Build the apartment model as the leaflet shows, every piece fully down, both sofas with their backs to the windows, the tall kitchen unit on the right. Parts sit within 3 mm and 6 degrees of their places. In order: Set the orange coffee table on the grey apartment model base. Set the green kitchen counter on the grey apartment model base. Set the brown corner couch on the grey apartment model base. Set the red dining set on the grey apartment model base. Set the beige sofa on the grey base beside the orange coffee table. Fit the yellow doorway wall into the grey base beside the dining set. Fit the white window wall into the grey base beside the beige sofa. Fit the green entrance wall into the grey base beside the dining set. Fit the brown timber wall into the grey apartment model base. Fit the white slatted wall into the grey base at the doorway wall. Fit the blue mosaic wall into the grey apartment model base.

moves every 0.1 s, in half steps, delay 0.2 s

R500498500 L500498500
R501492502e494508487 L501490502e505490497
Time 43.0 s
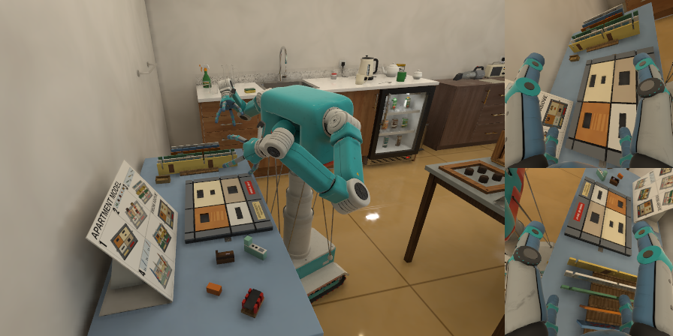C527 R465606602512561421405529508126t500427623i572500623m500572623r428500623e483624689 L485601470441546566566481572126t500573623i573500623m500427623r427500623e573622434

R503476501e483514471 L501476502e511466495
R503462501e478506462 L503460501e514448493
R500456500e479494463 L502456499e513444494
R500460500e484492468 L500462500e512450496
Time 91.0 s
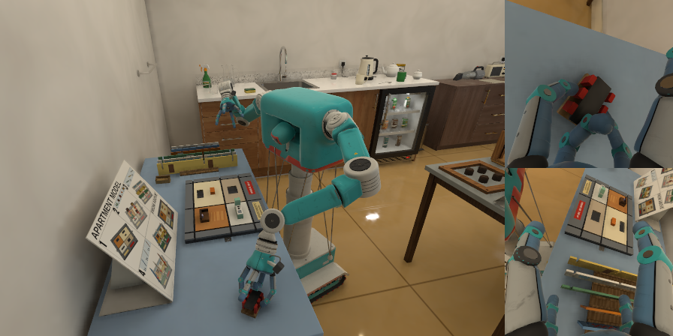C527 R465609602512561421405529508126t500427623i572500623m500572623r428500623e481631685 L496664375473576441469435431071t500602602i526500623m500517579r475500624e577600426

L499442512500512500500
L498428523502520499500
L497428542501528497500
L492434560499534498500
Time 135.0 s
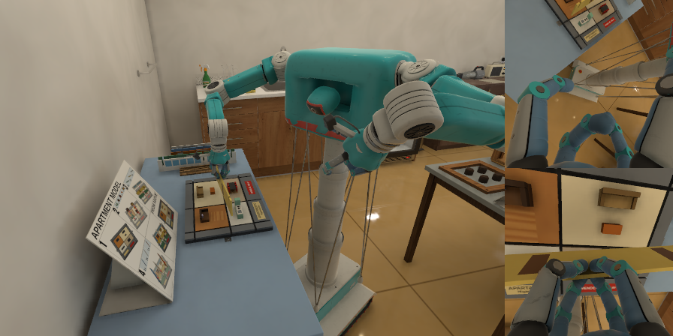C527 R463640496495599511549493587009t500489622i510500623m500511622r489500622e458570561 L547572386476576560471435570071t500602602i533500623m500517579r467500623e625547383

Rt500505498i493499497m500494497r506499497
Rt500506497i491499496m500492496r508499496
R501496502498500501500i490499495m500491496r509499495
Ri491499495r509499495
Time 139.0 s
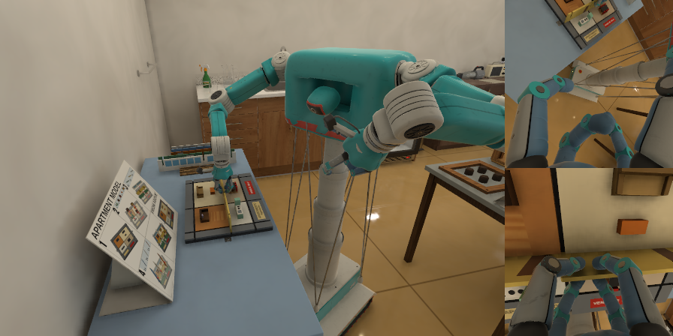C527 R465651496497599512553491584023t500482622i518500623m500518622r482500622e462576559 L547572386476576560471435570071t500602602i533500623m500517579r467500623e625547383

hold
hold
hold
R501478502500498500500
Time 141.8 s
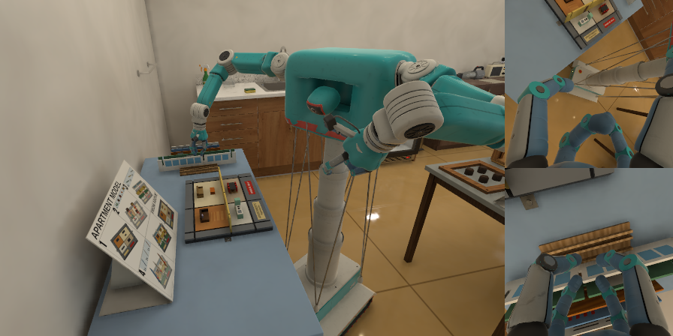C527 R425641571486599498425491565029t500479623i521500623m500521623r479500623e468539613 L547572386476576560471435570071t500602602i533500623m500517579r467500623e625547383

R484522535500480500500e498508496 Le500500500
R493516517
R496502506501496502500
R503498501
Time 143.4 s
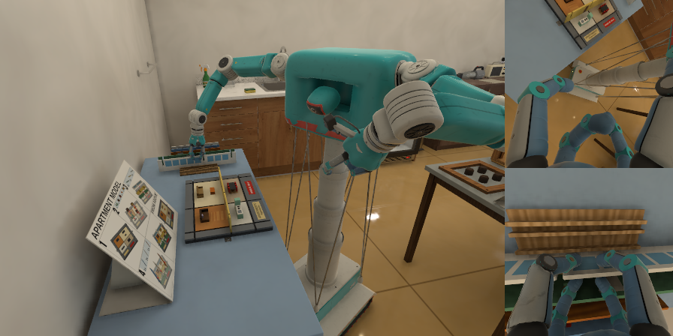C527 R420653580487599496415491552029t500479623i521500623m500521623r479500623e467546611 L547572386476576560471435570071t500602602i533500623m500517579r467500623e625547383

Ri491500500m500495500
Rt500506500i493500501m500495500r506500500
Rt500506500i495500500m500495500r506500500
Ri496500500m500495500r505500500
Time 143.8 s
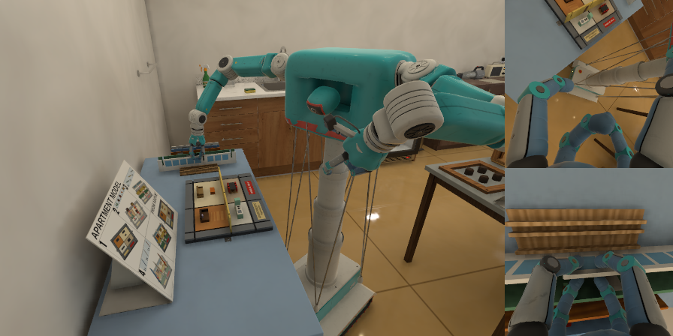C527 R420653580487599496415491552020t500484623i516500623m500517623r483500623e467546611 L547572386476576560471435570071t500602602i533500623m500517579r467500623e625547383

Rt500503498i494500498m500495498r505500498
Rt500508496i486500494m500487494r513500494
Rt500501500i499500500m500498500r501500500
Rt500501500i498500499m500498500r503500499
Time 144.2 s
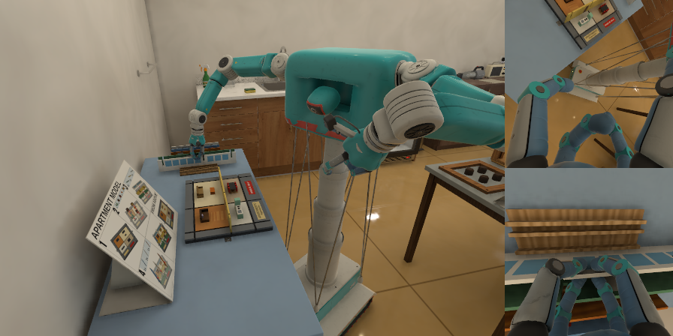C527 R420653580487599496415491552010t500489622i511500623m500512622r488500623e467546611 L547572386476576560471435570071t500602602i533500623m500517579r467500623e625547383

Rt500504498i493500496m500493497r508500496
Rt500506497i490500495m500491495r510500495
R500496500t500504498i493500497m500494497r507500497
R502482499i495500497m500496497r505500497
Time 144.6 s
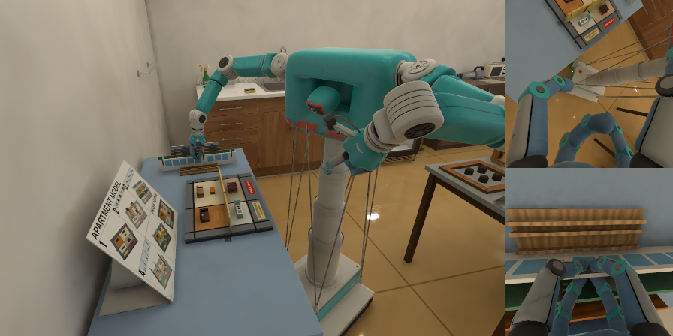C527 R420653580487599496415491552009t500489622i510500622m500511622r489500623e467546611 L547572386476576560471435570071t500602602i533500623m500517579r467500623e625547383

R502464499500502500500t500503499m500496498
R502442495500510500500t500502499i496500498m500496498r504500498
R504428485500518500500t500503498r505500497
R504420464498526501500i495500497
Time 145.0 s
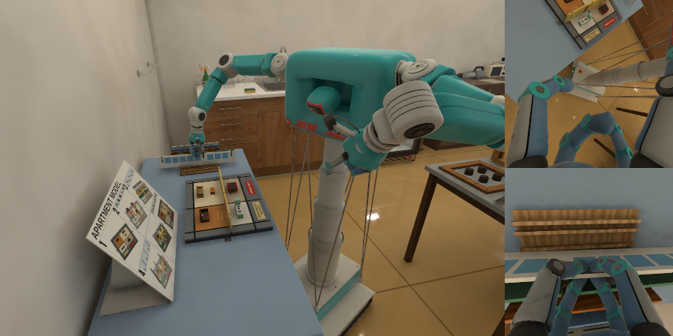C527 R421646579487599496417491555009t500489623i511500622m500512622r489500623e468541613 L547572386476576560471435570071t500602602i533500623m500517579r467500623e625547383

R509420446498532501500i494500497m500495498r506500497
R511434432500534500500t500504498i492500496m500493497r507500497
R511452423500536500500t500506497i490500495m500491495r510500495
R511470420500538500500m500491495
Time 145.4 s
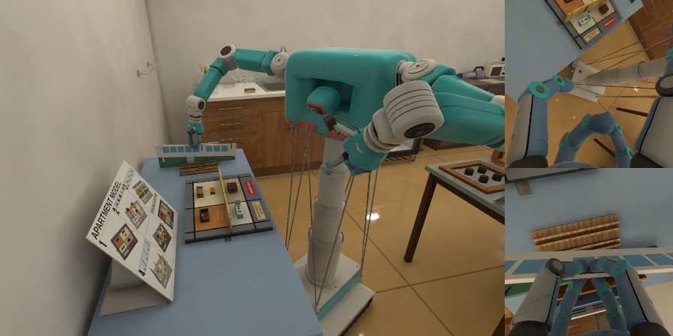C527 R422630569486599499431491571009t500489622i510500622m500511622r489500622e469534613 L547572386476576560471435570071t500602602i533500623m500517579r467500623e625547383

R510478421500538500500
R511484420499536498500
R511486420498536501500i491500495m500492496
R511492420498538501500
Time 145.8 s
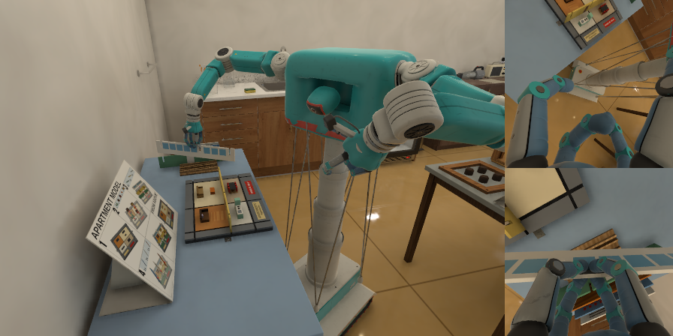C527 R424625552487599503452491588008t500489622i510500622m500511622r489500622e464538606 L547572386476576560471435570071t500602602i533500623m500517579r467500623e625547383

R512496422500538500500e472522445
R511496420500538500500e474522439
R511496420500536500500
R511496420498536501500i492499496r509499496
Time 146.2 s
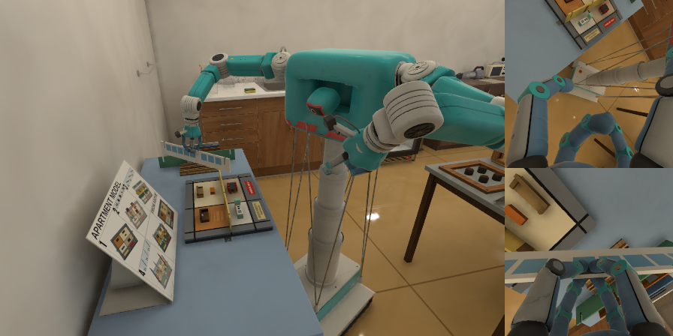C527 R427625534488599506479491597008t500489622i510500622m500511622r489500622e458543594 L547572386476576560470435570071t500602602i533500623m500517579r467500623e625547383

R514500421498536501500
R511498420498538501500
R511502420498538501500
R512508422498536501500
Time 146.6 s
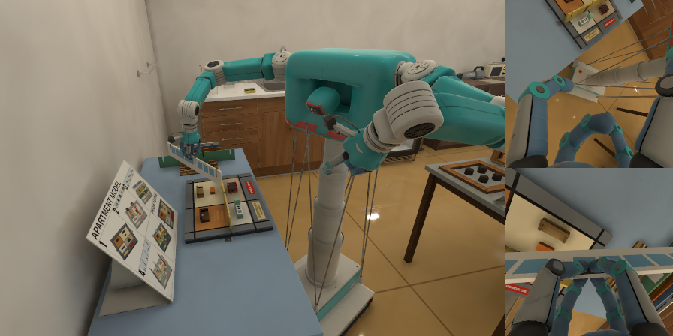C527 R429625517490599508506492600008t500489622i510500622m500511622r489500623e454549579 L547572386476576560471435570071t500602602i533500623m500517579r467500623e625547383

R512514422500536500500t500505498i492499496m500493497r508499496
R511526423500536500500i492499496r508499496
R511540425499536503500i493499496r507499496
R510554439499532503500t500504498i493499497m500494497
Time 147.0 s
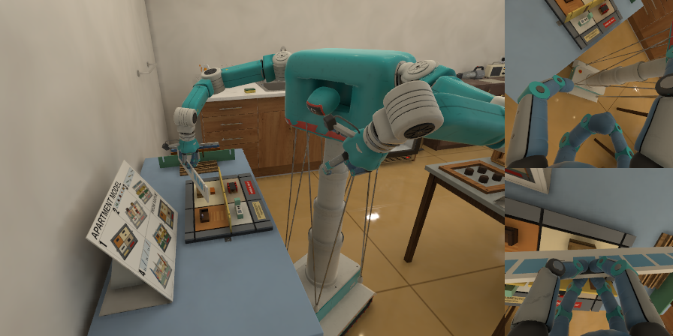C527 R432629500494599510533492594008t500489622i510500622m500511622r489500623e454556562 L547572386476576560471435570071t500602602i533500623m500517579r467500623e625547383

R509564455498528501500t500503498i494499497m500495497r506499497
R505560475498520501500i495499498m500496498r505499498
R504548489499512503500i495499498r505499498
R501524497499506503500i495499497r506499497
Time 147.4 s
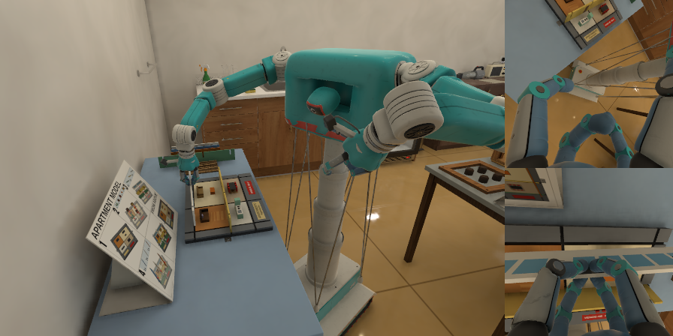C527 R433642489495599511552493585009t500489622i510500622m500511622r489500623e458565549 L547572386476576560471435570071t500602602i533500623m500517579r467500623e625547383

R503506501500502500500t500504498i494499496m500494497r507499496
Ri494499496r507499496
Ri493499497r507499496
Rt500506497i492499496m500492496r508499496
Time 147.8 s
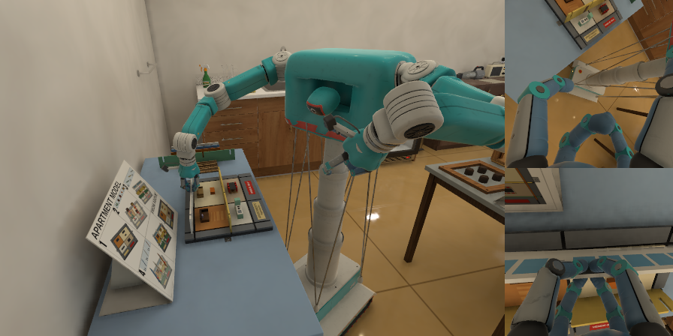C527 R433646489495599512555493584009t500489622i510500622m500511622r489500622e459567547 L547572386476576560471435570071t500602602i533500623m500517579r467500623e625547383

R502500504496498497500i491499496r509499495
R502504504494496492500i491499495r509499495
R502502504495496494500i491499496r509499496
Ri492499496r508499496
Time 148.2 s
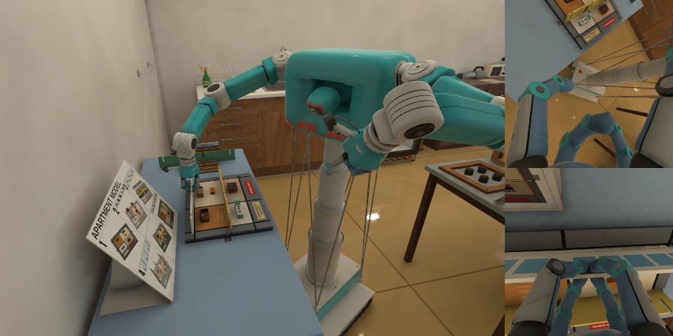C527 R434647489498600509553493584008t500489622i510500622m500511622r489500622e459567548 L547572386476576560471435570071t500602602i533500623m500517579r467500623e625547383

hold
hold
R501496502t500505498i493499496m500493497r508499496
Rt500504498i493499496r508499496
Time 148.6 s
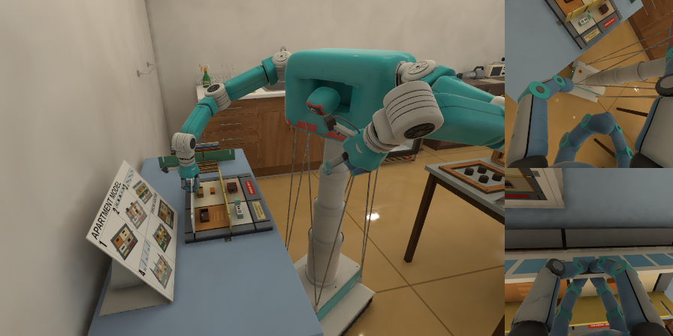C527 R434647489499600508552494585008t500489622i510500622m500511622r489500622e459567548 L547572386476576560471435570071t500602602i533500623m500517579r467500623e625547383

R502496504i493499497r507499497
Ri494499497m500494497r507499497
Ri494499497r506499497
Rt500503498i494499497m500495497r506499497
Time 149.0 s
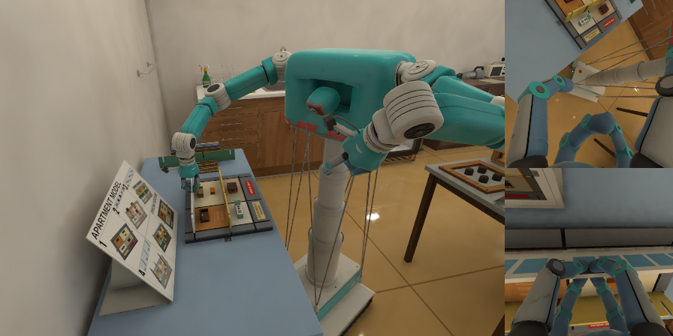C527 R434647490499600508552494585008t500489622i510500622m500511622r489500623e459567549 L547572386476576560471435570071t500602602i533500623m500517579r467500623e625547383

Ri495499497r505499497
Ri495499498m500496498r505499498
R502500499t500504498i494499497m501495498r506499497
R499506498499500503500t500506497i492499496m501492496r509499495
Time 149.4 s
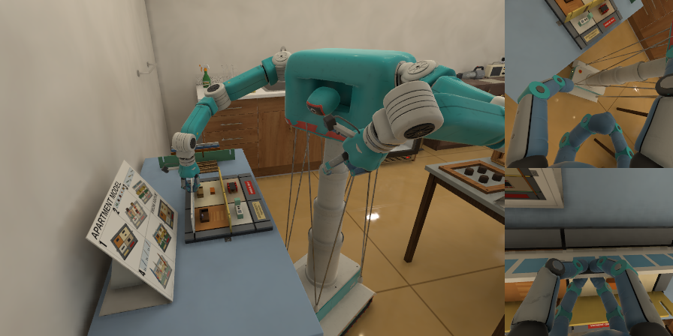C527 R434647490499600508552494585009t500489622i510500622m500511622r489500623e459567549 L547572386476576560471435570071t500602602i533500623m500517579r467500623e625547383

R499506498i491499495r509499495
R503502501i491499495r509499495
R505500502i492499496m501492496r508499496
Ri492499496m501492496r508499496
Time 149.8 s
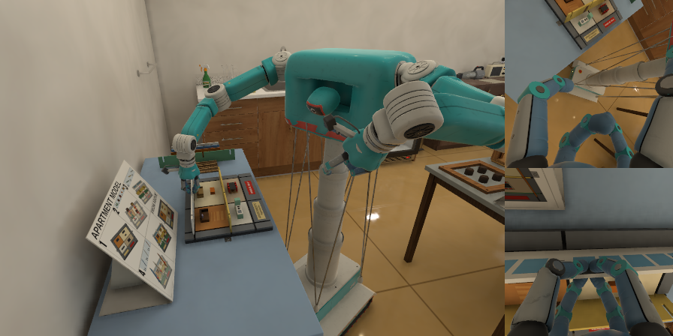C527 R433648489498600508552494585008t500489622i510500622m500511622r489500622e460568548 L547572386476576560471435570071t500602602i533500623m500517579r467500623e625547383

R504498503i492499496m501492496r508499496
Ri492499496m501492496r508499496
R501500502i492499496m501492496r508499496
R499504498502500499500i492499496r508499496
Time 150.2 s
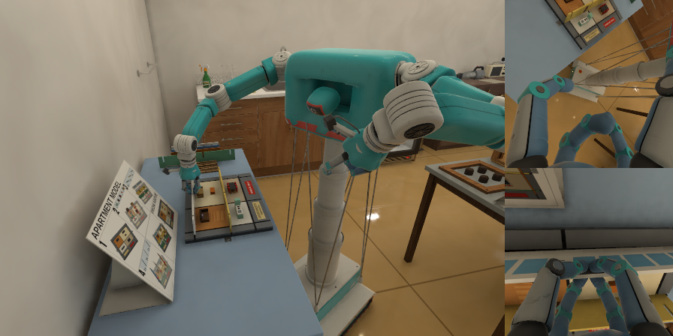C527 R434649489498600508552494585008t500489622i510500622m500511622r489500622e460568548 L547572386476576560471435570071t500602602i533500623m500517579r467500623e625547383

R499506498504500498500i492499496r508498496
R499506498504500498500i492498496m501493496r508498496
R500504500i492498496m501493496r508498496
R500502500i492498496m501493496r508498496
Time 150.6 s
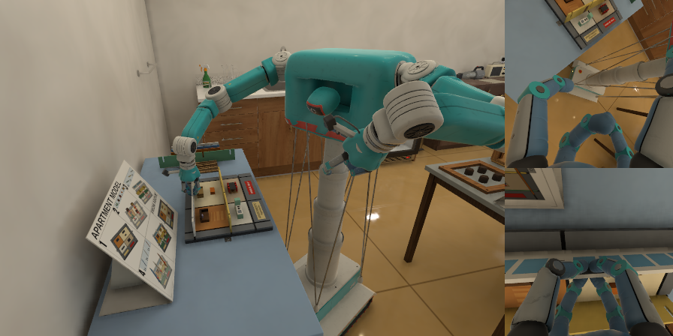C527 R434651489499599510552492585008t500489622i510500622m500511622r489500622e461570546 L547572386476576560471435570071t500602602i533500623m500517579r467500623e625547383

R503500501500500500500i492498496r509498496
R503500501i491498495m501492496r509498495
Ri491498495m501492496r509498495
Ri491498495m501492496r509498495
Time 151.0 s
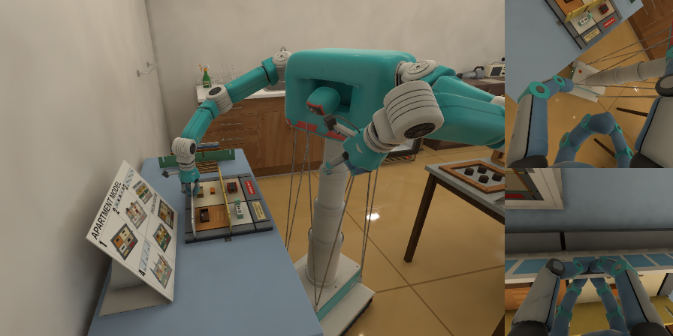C527 R434651489499599510552492585008t500490622i510500622m500511622r490500622e461570545 L547572386476576560471435570071t500602602i533500623m500517579r467500623e625547383

Rt500504498i493499497m501494497r507499497
Rt500501499i498500499m500498499r502500499
Rt500499500i501500500m500501500r499500500
Rt500498500i502500500m500502500r498500500
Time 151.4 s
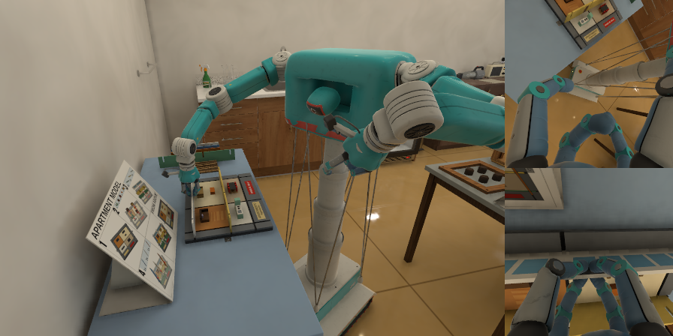C527 R433651489499599510552492585009t500489622i510500622m500511622r489500622e461570545 L547572386476576560471435570071t500602602i533500623m500517579r467500623e625547383

Rt500497500i503500500m500503500r497500500
Rt500496500i504500500m500504500r496500500
Rt500492500i509500500m500509500r491500500
Rt500493501i508500501m500507501
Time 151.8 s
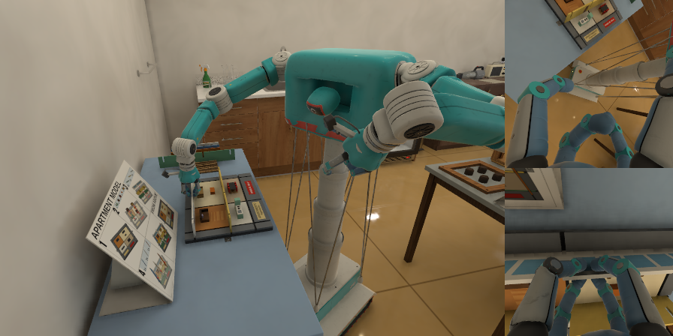C527 R434651489499599510552492585015t500486622i513500622m500514622r486500622e461570545 L547572386476576560471435570071t500602602i533500623m500517579r467500623e625547383

Rr495500501
hold
hold
hold
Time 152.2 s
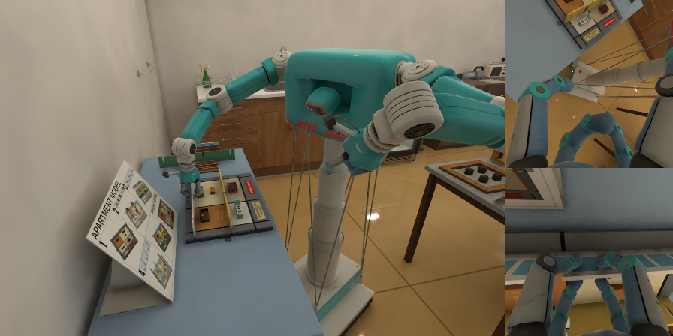C527 R434651489499599510552492585028t500479623i521500623m500521623r479500623e461570545 L547572386476576560471435570071t500602602i533500623m500517579r467500623e625547383

R501478502
R501458506500496500500
R497448526500486500500
R495450552500476500500
R491466572502468499500
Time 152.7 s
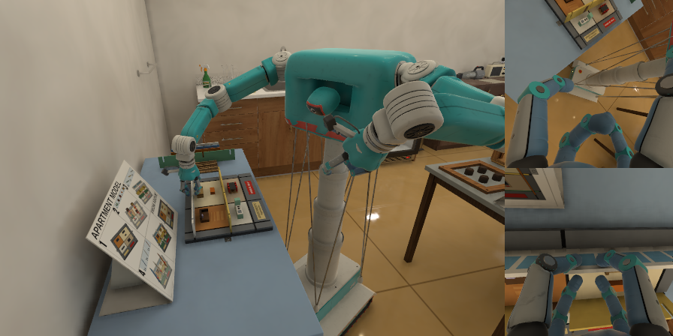C527 R433646490498599510550492586028t500479623i521500623m500521623r479500623e459566550 L547572386476576560471435570071t500602602i533500623m500517579r467500623e625547383

R489484581502464499500
R489494586502462499500
R489498586500464500500
R489498586500464500500
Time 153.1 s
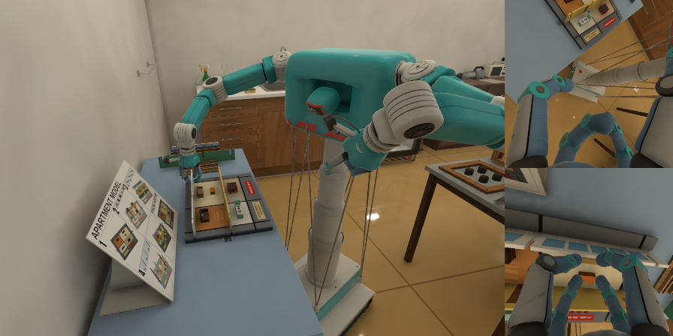C527 R431640505496599510528491596028t500479623i521500623m500521623r479500623e455561566 L547572386476576560471435570071t500602602i533500623m500517579r467500623e625547383

R490498588502464499500
R489498586502464499500
R488498587500462500500
R489498586500462500500
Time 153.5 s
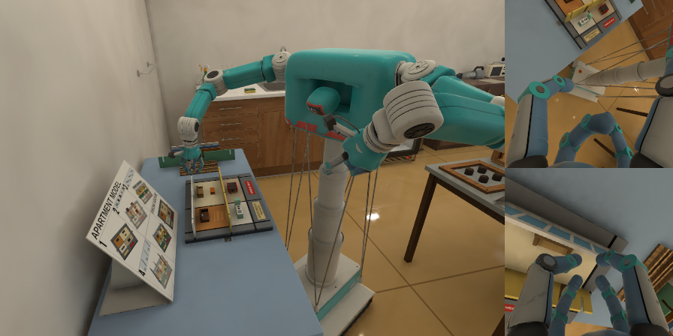C527 R428641523493599509501491600028t500479623i521500623m500521623r479500623e456556582 L547572386476576560471435570071t500602602i533500623m500517579r467500623e625547383

R489496586500464500500
R489496586500464500500
R489496586500464500500
R489498586500464500500
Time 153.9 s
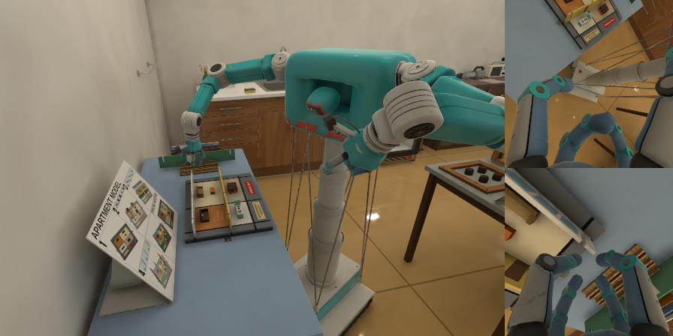C527 R426641542490599507473491596028t500479623i521500623m500521623r479500623e459550596 L547572386476576560471435570071t500602602i533500623m500517579r467500623e625547383

R489498586500462500500
R489498586500462500500
R488496587500462500500
R488496587501462502500
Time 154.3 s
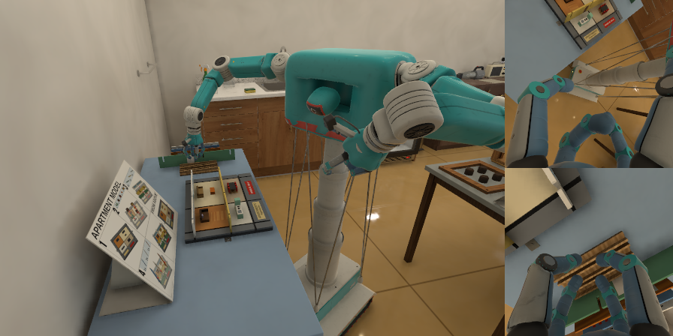C527 R423641560488599504448491585028t500479623i521500623m500521623r479500623e464543607 L547572386476576560471435570071t500602602i533500623m500517579r467500623e625547383

R489498586501464502500
R490500583500464500500
R489502577498466501500
R490512561500472500500
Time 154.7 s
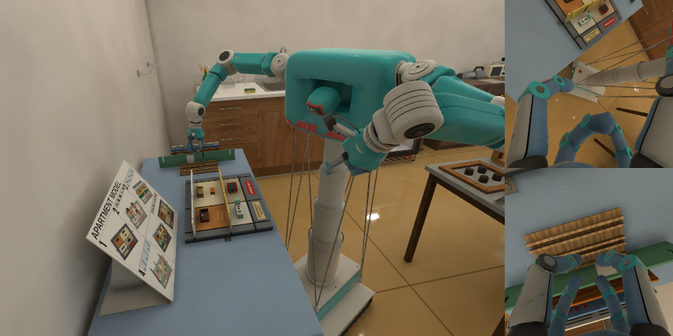C527 R420641578487599500427490568028t500479623i521500623m500521623r479500623e469538614 L547572386476576560471435570071t500602602i533500623m500517579r467500623e625547383

R496520540500480500500
R498516519
R501504506500496500500
hold
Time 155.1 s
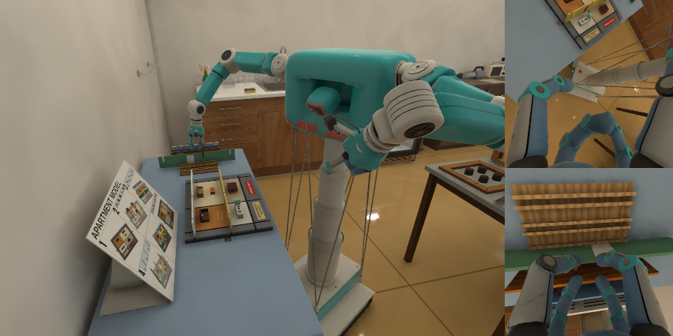C527 R418644590487599497416490553028t500479623i521500623m500521623r479500623e470539616 L547572386476576560471435570071t500602602i533500623m500517579r467500623e625547383

hold
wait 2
R500498500
R499498498
hold
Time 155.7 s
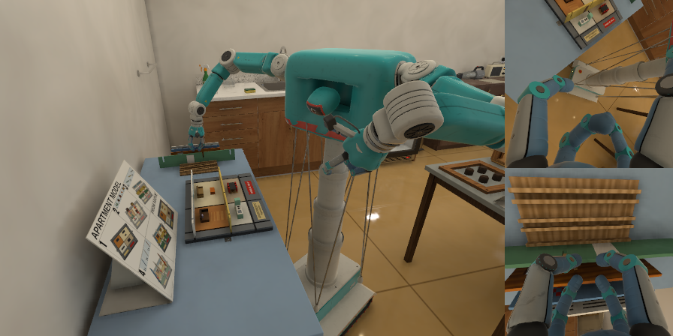C527 R418645590487599497416490553028t500479623i521500623m500521623r479500623e470539616 L547572386476576560471435570071t500602602i533500623m500517579r467500623e625547383

hold
hold
R499512503497500499500
R497526504496500500500
R499530503496500500500
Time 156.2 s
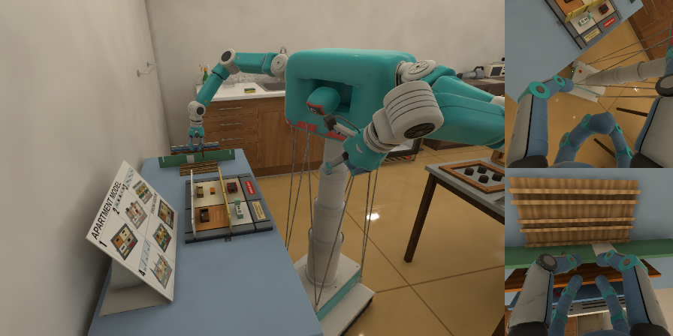C527 R418645589487599497416490553028t500479623i521500623m500521623r479500623e470540615 L547572386476576560471435570071t500602602i533500623m500517579r467500623e625547383

R501526502
R503520501
R503514501
R501506502
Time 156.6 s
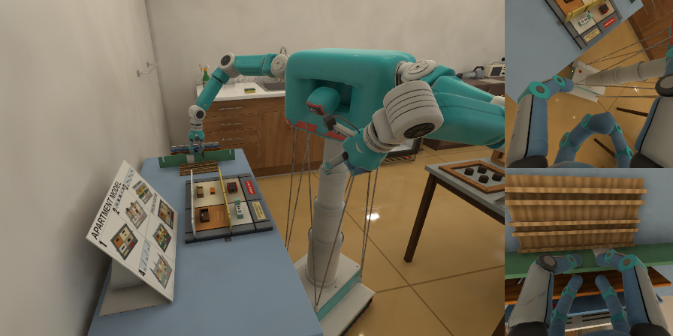C527 R418652590487599495416492553028t500479623i521500623m500521623r479500623e469545614 L547572386476576560471435570071t500602602i533500623m500517579r467500623e625547383

hold
hold
hold
R500498500t500505500i495500500m500492500r506500500
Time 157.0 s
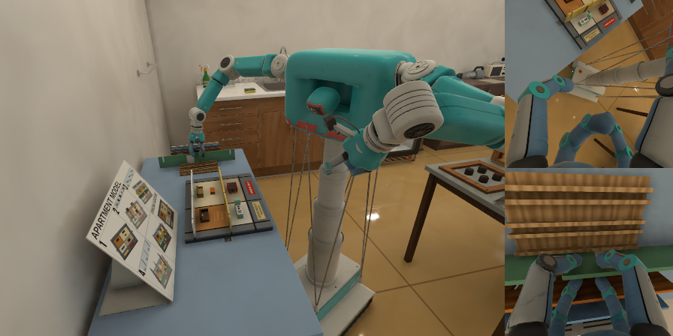C527 R418653590487599495416492553028t500479623i521500623m500521623r479500623e469546614 L547572386476576560471435570071t500602602i533500623m500517579r467500623e625547383

Rm500491500
Rt500505500i495500500m500495500r506500500
Rt500505500i495500500m500495500r506500500
Rt500505500i495500500
Rt500505497i491500496m500491496r510500495
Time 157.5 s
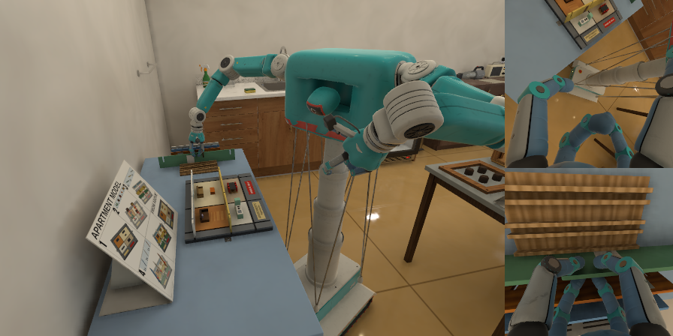C527 R418653590487599495416492553016t500485623i516500623m500514623r485500624e469546614 L547572386476576560471435570071t500602602i533500623m500517579r467500623e625547383

Rt500502500i497500500m500499500r501500499
Rt500503498i495500497m500495497r506500497
Rt500507497i490500495m500490495r510500495
Rt500510494i486500492m500486492r515500492
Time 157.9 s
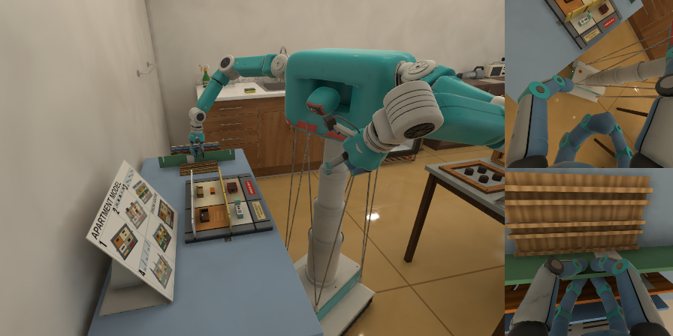C527 R418653590487599495416492553010t500488623i512500623m500511623r489500623e469546614 L547572386476576560471435570071t500602602i533500623m500517579r467500623e625547383

Rt500509495i488500493m500488493r513500493
Rt500508496i489500494m500489494r511500494
hold
hold
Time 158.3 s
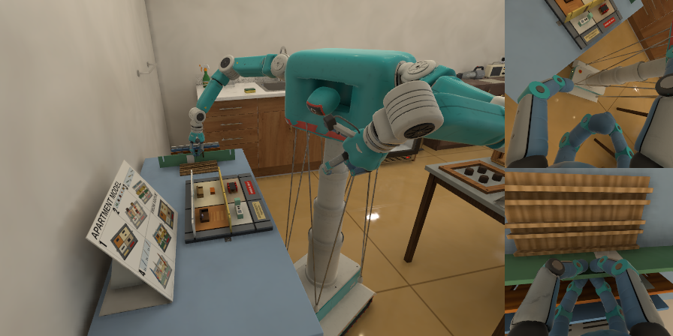C527 R418653590487599495416492553007t500489622i511500622m500510622r490500622e469546614 L547572386476576560471435570071t500602602i533500623m500517579r467500623e625547383

R503480501i490500495m500490495r510500495
R502462499500502500500t500507497
R504438496500508500500i491500495m500491495
R513424487500514500500t500506497r509499496
R524416468500522500500t500505497i492499496m500492496r508499496
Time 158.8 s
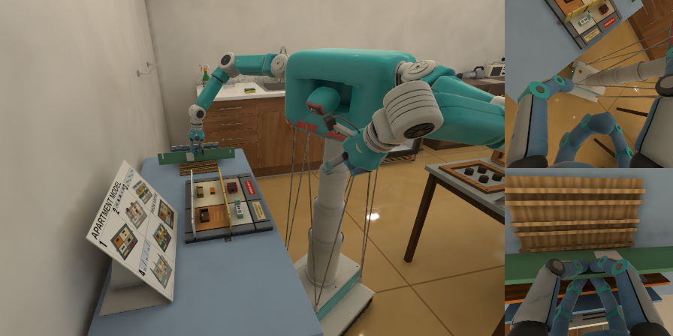C527 R418646589487599495417492555007t500489622i511500622m500510622r490500622e470541615 L547572386476576560471435570071t500602602i533500623m500517579r467500623e625547383

R539420449500530500500i494499497m500494497r507499497
R550434435500534500500t500504498m500495498r506499497
R557450427499536498500i495499498
R562468422499538498500i495499497r506499497
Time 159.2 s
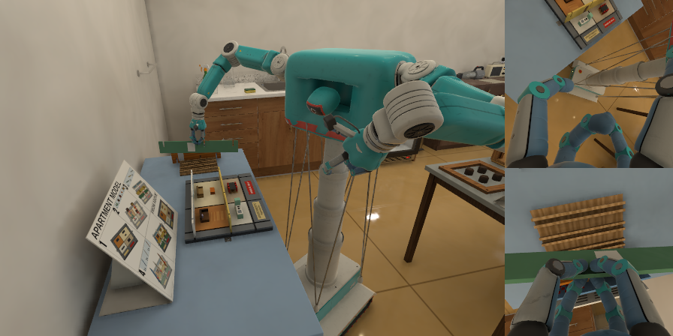C527 R426630579486599498429491570008t500489622i511500622m500510622r490500623e473529618 L547572386476576560471435570071t500602602i533500623m500517579r467500623e625547383

R562478419500540500500i495499497r505499497
R562488419498540501500t500504498i495499498r505499498e478516479
R561492420498540501500i495499498m500495498r505499498e474522475
R562496419499538498500i495499498r505499498
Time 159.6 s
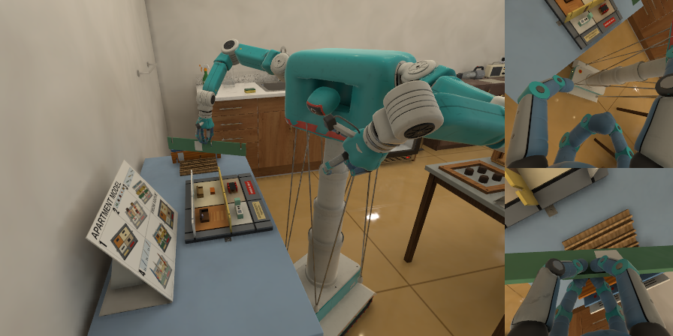C527 R439625563486599502452492587008t500489623i512500622m500510622r490500623e471529615 L547572386476576560471435570071t500602602i533500623m500517579r467500623e625547383

R563498421499538498500
R562496419500538500500i495499498r505499498
R561498420500540500500t500503498i496499498m500496498r504499498
R561498420497540499500i496499498r504499498
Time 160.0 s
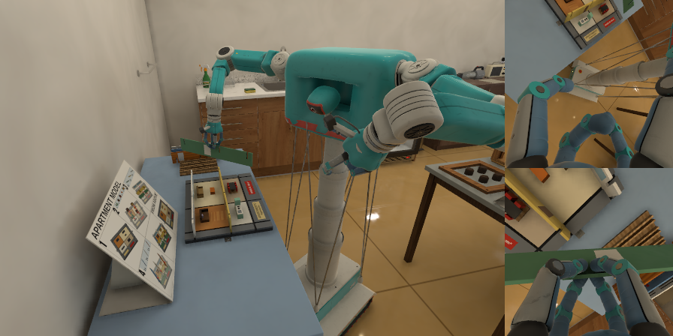C527 R452625545488599505478492597008t500489623i512500622m500511623r490500623e465538607 L547572386476576560471435570071t500602602i533500623m500517579r467500623e625546383

R562498419497538499500i497499498m500497498r504499498e469552426
R562498419500538500500i496499498m500496498r504499498
R562500422500538500500t500505498i494499497m500494497r506499497
R563504421500538500500t500506497i493499496m500492496r507499496
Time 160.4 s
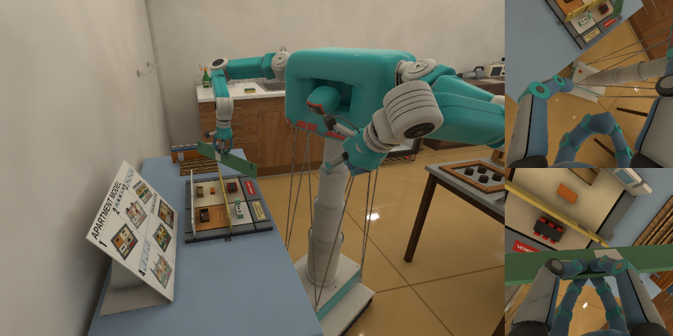C527 R466625528490599508506493600009t500488622i512500622m500511623r490500623e458550592 L547572386476576560471435570071t500602602i533500623m500517579r467500623e625547383

R563512421500538500500i492499496r508499496
R560526423498538501500i493499496r507499496
R556542429498536501500i493499497r507499496
R547558443498532501500i493499497r507499496
